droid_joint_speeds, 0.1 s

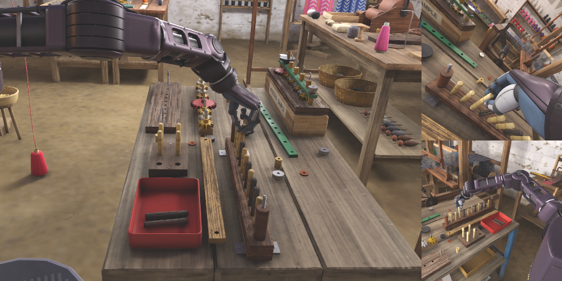R joints 104 45 -119 81 -112 53 -113, 628 -278 116, 0 0 -100, 94 -33 0, 3, tips 12 32 103, 20 50 106, 5 45 104, -9 35 47, -17 33 44. Torso joints 611. Base. Camera 218 -1013 482, 37 82 -43, 92 -39 5

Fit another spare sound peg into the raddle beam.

[-0.02, -0.01, 0.00, -0.03, 0.00, -0.02, -0.01, 1.00, 0.000, 0.000, 0.000, 0.000, 0.000, 0.000, 0.000, 0.000, 0.000, 0.000, 0.000, 0.000, 0.000, 0.000, 0.000, 0.000, 0.000, 0.000, 0.00]
